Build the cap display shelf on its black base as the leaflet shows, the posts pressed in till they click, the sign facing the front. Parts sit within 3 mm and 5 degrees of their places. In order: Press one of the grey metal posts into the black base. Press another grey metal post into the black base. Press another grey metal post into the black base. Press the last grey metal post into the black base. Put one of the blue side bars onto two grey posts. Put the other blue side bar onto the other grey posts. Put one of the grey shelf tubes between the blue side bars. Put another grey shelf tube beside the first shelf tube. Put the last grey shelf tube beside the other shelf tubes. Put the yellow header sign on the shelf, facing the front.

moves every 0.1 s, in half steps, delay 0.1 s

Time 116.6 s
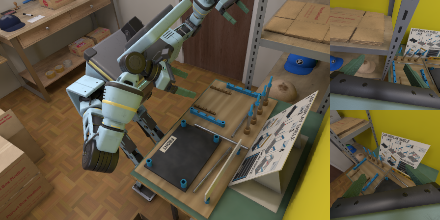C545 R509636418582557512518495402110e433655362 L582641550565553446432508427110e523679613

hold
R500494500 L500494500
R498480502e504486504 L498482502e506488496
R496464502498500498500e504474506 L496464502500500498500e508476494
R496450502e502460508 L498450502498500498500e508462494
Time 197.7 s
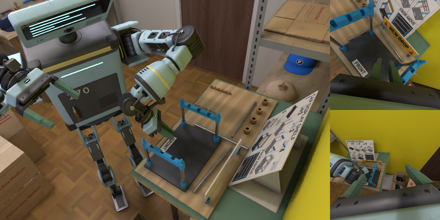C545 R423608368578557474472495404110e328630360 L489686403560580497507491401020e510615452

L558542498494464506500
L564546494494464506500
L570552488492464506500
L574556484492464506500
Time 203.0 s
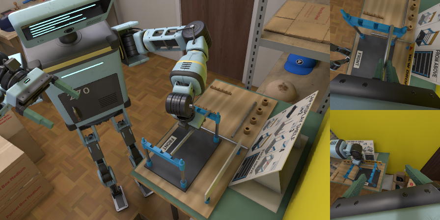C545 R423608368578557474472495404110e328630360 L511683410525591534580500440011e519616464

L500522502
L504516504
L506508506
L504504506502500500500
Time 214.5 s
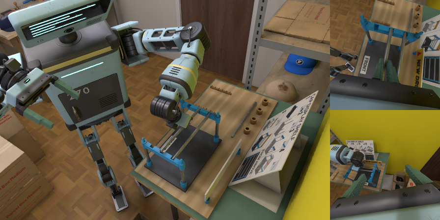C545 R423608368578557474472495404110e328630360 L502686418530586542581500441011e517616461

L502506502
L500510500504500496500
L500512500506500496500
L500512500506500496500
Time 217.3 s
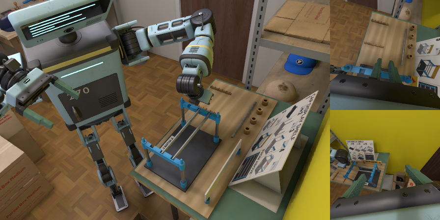C545 R423608368578557474472495404110e328630360 L527683448533583546581500441020e529619495

L582544546
L582550536
L582558530e504538526
L584562522e504536516
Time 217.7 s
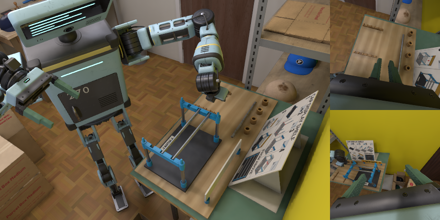C545 R423608368578557474472495404110e327629360 L545692458533583546581500442020e530625507

L582564518e504538504
L582566514e504538492
L582566514e502536488
L582566514
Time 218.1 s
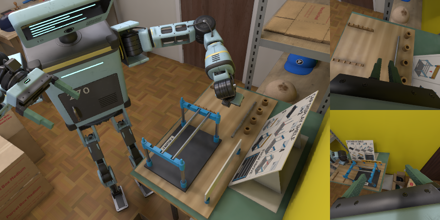C545 R423608368578557474472495404110e328630360 L563706463533582546581500442020e531633508

L572560512
L556548508
L536530504
L518514498498502500500
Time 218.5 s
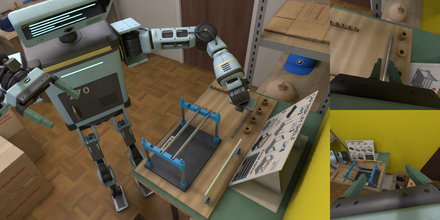C545 R423608368578557474472495404110e327630360 L579719467533582547581500442020e531638503

L504504498
hold
hold
hold
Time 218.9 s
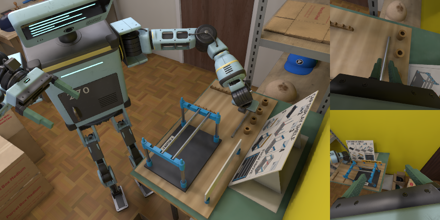C545 R423608368578557474472495404110e327629360 L581720467533583546581500441020e531639502

L504516502500502498500
L508532504
L508540506
L506538504
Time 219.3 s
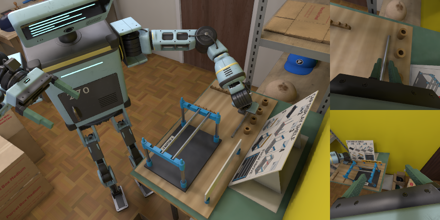C545 R423608368578557474472495404110e327630360 L582725467534582545580499440020e531641501

L504528504
L502514502
L500506500
hold
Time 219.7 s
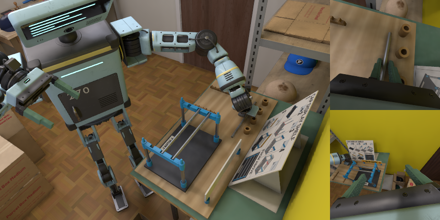C545 R423608368578557474472495404110e327629360 L583730468534582545580499441020e531644499

L500500500
L500500500500500500480
hold
hold
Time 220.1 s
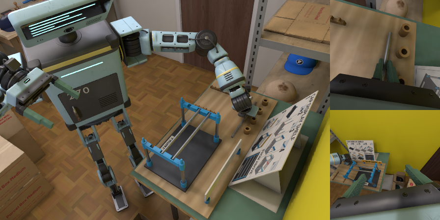C545 R423608368578557474472495404110e327629360 L583730468534582545580499440012e531644499

hold
L500496500
L498472500
L496444496
L482424484
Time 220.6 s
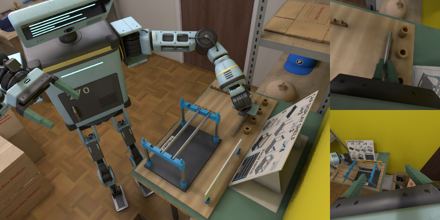C545 R423608368578557474472495404110e327630360 L582726468535582545580499440011e531643500

L468416470e502464510
L458416458e500464500
L452420452e500472490
L450422450e498472486
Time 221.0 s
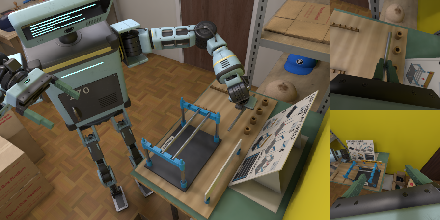C545 R423608368578557474472495404110e328630360 L575708461535582545580499440011e531636503

L448426452500500502500e498472482
L450422452
L450422452
L448422452
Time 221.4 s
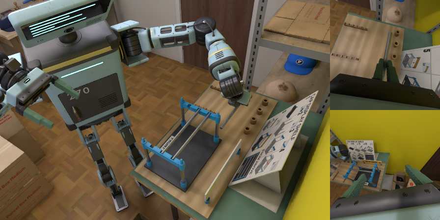C545 R423608368578557474472495404110e328630360 L564692450534583545580499440011e531630500

L446424452498498502500
L442430454e490462466
L434436456e486450462
L422448458e482446460
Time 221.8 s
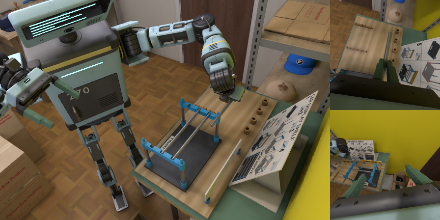C545 R423608368578557474472495404110e328629360 L552675440534583544580499440011e529623493

L414464464500500502500e482454462
L406476468e484466468
L402494476498500502500e482468464
L400508482e482474464
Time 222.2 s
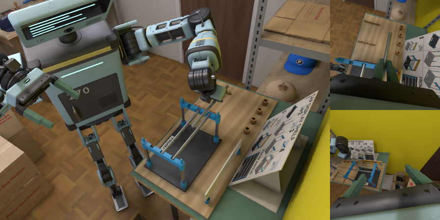C545 R423608368578557474472495404110e328630360 L532669432533584544580499440011e526613485

L400518488e484484464
L398526490e486496460
L400532492498498504500e484500456
L404536492
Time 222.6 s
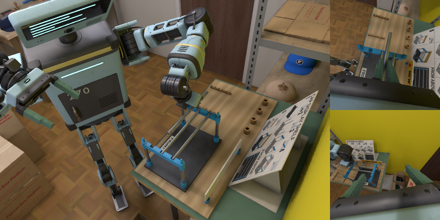C545 R423608368578557474472495404110e328630360 L510673430533584543580499440011e522609476

L412542492
L438544496
L468540498
L490526498498500502500
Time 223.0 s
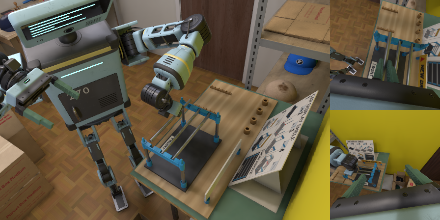C545 R423608368578557474472495404110e328630360 L494681429532585543580500441011e518611466

hold
L500500500
hold
hold
hold
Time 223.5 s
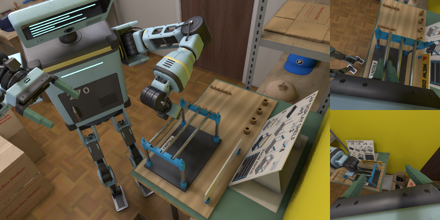C545 R423608368578557474472495404110e328630360 L494683428531585542580500441011e518613465

hold
L500502500
L500508500
L500516500
L500522500
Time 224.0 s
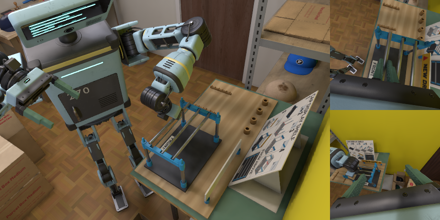C545 R423608368578557474472495404110e328630360 L494684428531585542580500441011e518613465

L502516502
L504508506
L504504506502500500500
L502506504
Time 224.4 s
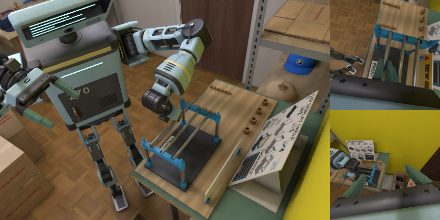C545 R423608368578557474472495404110e328630360 L494687429531585542580500441011e519615465

L502508500504500498500
L500510500506500496500
L498510498506500496500
L498510498
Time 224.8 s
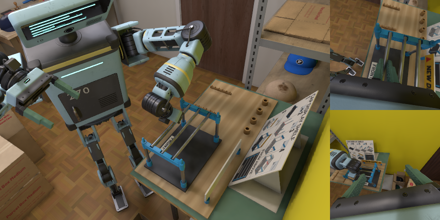C545 R423608368578557474472495404110e328630360 L494689429533583545581501441011e518616463

hold
hold
hold
L500502500500500500500
L500502500500500500513
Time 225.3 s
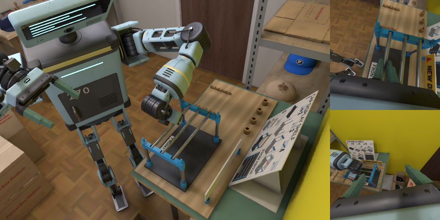C545 R423608368578557474472495404110e328630360 L494690429533582546580500441011e518617462

hold
hold
hold
L500486496e494486498
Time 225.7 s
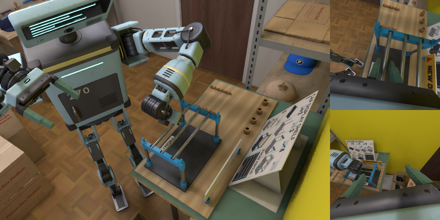C545 R423608368578557474472495404110e328630360 L494690429533582546580500441024e518617462

L498460490
L514452478
L546466460498500500503
L572482448498500502500
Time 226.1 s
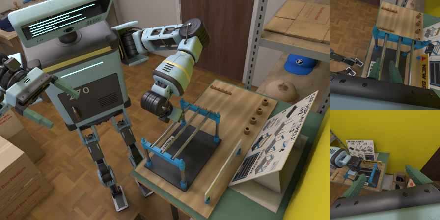C545 R423608368578557474472495404110e328629360 L497683426534582546580500441024e517613462

L582492446498500502500
L586500446498500502500e496506490
L586508446496502502503
L584514444494502502503
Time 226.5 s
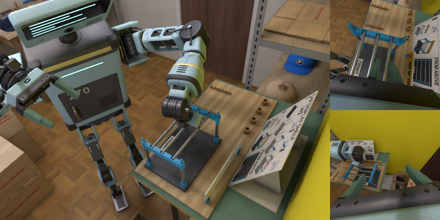C545 R423608368578557474472495404110e328630360 L514682414531584545581501441027e517614461

L582524444
L578536446496500500500
L574548448494500502500
L566558450494502502500
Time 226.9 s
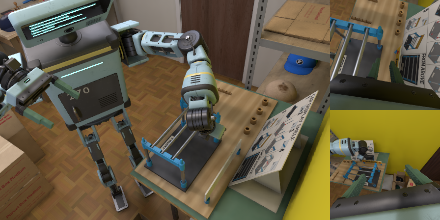C545 R423608368578557474472495404110e328630360 L532688402530586542581501441027e514621455

L558568454494502502500e468554454
L544566464494502502500
L530552474494502502500
L516534484
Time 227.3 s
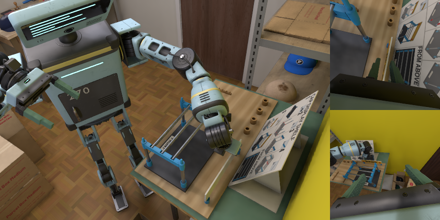C545 R423608368578557474471495404110e328630360 L543701394527588539581501441027e508632445

L506516494
hold
L500502500
hold
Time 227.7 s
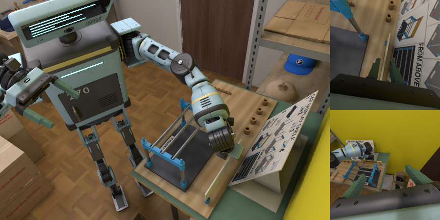C545 R423608368578557474472495404110e328630360 L544704393528588538580500440027e506637443

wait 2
L502522502
L506546504
L506558504500498500500
L506554504
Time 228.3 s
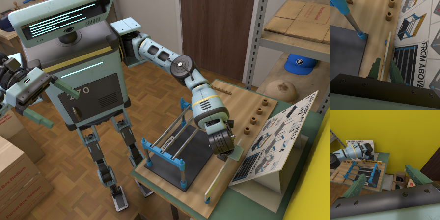C545 R423608368578557474472495404110e328630360 L545709393528588538580501440027e506640442

L504540504
L502524502
hold
hold
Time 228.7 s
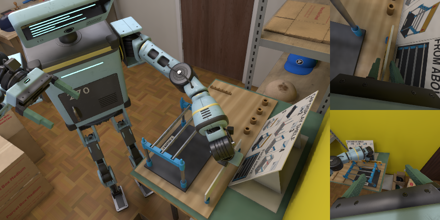C545 R423608368578557474472495404110e328630360 L546718394527588538581500441027e504646441

L500500500
L500502500500500500473
hold
L500500500
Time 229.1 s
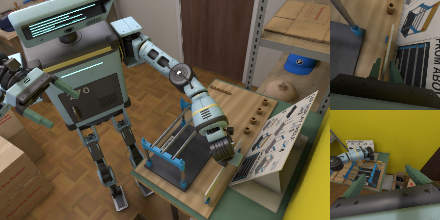C545 R423608368578557474472495404110e328630360 L546718394527588538581500441017e504646441

hold
hold
hold
L500484500
L500458500
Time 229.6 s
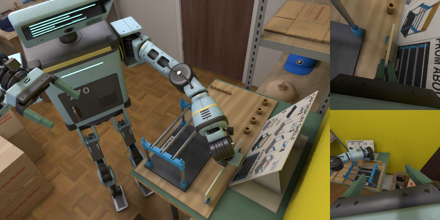C545 R423608368578557474472495404110e328630360 L546718394527588538581500441005e504646441

L500430500e518448514
L500410502e518436516
L496398504e516432520
L488396508
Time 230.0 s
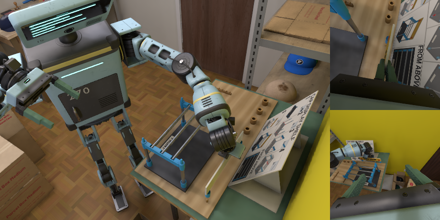C545 R423608368578557474472495404110e328630360 L546702394528588538581500441005e507637444

L478404518
L466410528
L456416536
L446420540e518438548
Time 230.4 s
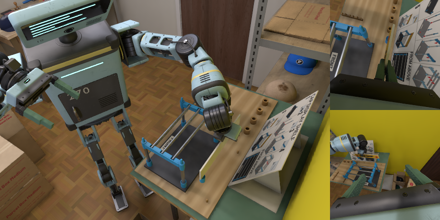C545 R423608368578557474472495404110e328630360 L540681398528588537581500441005e512622451

L442426544e514442548
L440428544e512452548
L450450538e510470538
L466482526e506484524
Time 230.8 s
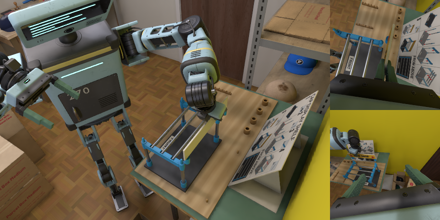C545 R423608368578557474472495404110e328630360 L528665407528588537580499441005e516610462

L480508514
hold
L498502500
hold
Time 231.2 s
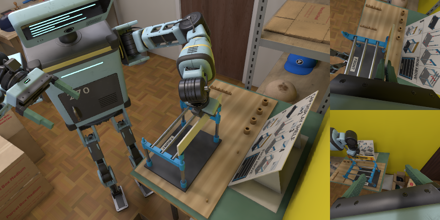C545 R423608368578557474472495404110e328630360 L524665410528588538581500441005e517609465

hold
hold
L500500500
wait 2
L500504500498500500500
L500508500
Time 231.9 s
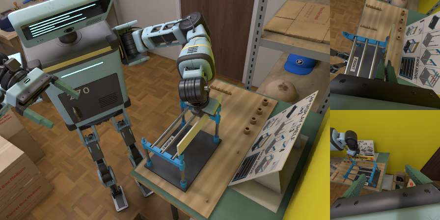C545 R423608368578557474472495404110e328630360 L524665410528588538581500441005e517609466

L498510500
L498510498
L500512498
L500516500
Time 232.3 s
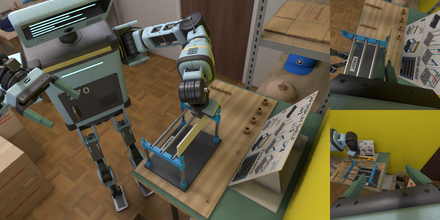C545 R423608368578557474472495404110e328630360 L524667410528589537581500441005e517609466

L500524500
L500530500
L500524500
L500512500
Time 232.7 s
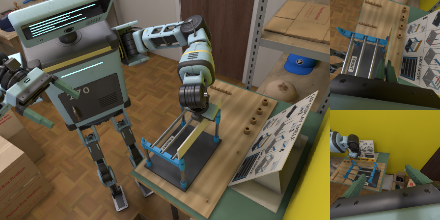C545 R423608368578557474472495404110e328630360 L524672410528589537581500441005e518612465

L500504500
hold
hold
L500502500500500500519
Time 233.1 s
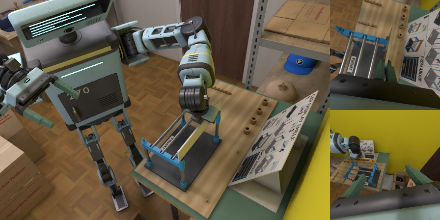C545 R423608368578557474472495404110e328630360 L524674410528588537581500441005e518613465

hold
hold
hold
L500494500
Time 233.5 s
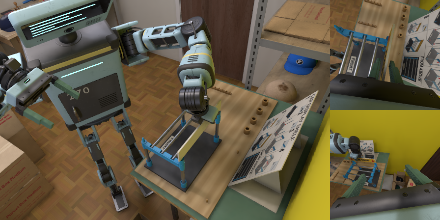C545 R423608368578557474472495404110e328630360 L524674410528588537581500441024e518613465

L498468496
L496438494500500502516
L494412494498502502500e484456502
L494400498496504504500e478438510
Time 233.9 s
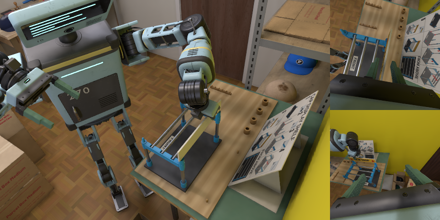C545 R423608368578557474472495404110e328630360 L523665409527589537581500441039e517610465

L492404508488508508500e490442536
L490422520482510514500e508462560
L490458532478514520500
L488486536476514522500
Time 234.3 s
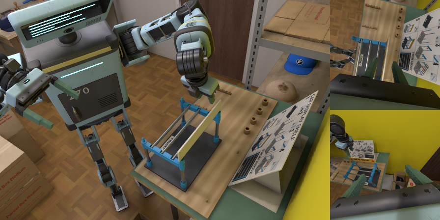C545 R423608368578557474472495404110e328630360 L521646412522594526576500436040e516599472

L490500526480512518500
L492500512486510512500
L496500504
hold
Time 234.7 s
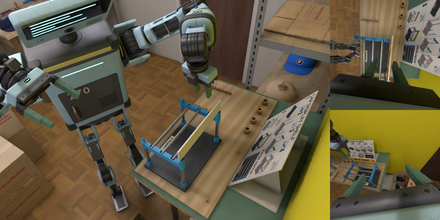C545 R423608368578557474472495404110e328630360 L520646417513598511571499429040e521602486

L500500500500500502500
hold
hold
hold
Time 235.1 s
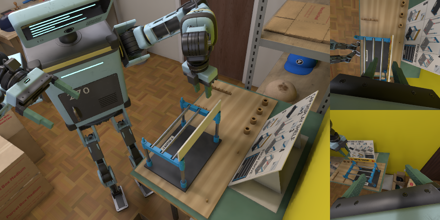C545 R423608368578557474472495404110e328630360 L519646417512599511570499429040e522602486

hold
hold
hold
hold
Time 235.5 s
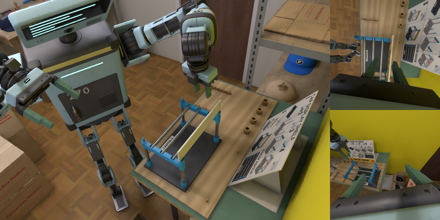C545 R423608368578557474472495404110e328630360 L519646417512599511570499429040e522602486

hold
hold
hold
hold
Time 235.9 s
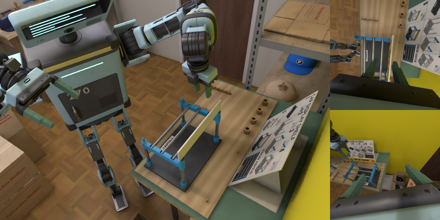C545 R423608368578557474472495404110e328630360 L520646417512599511570499429040e522602486

done
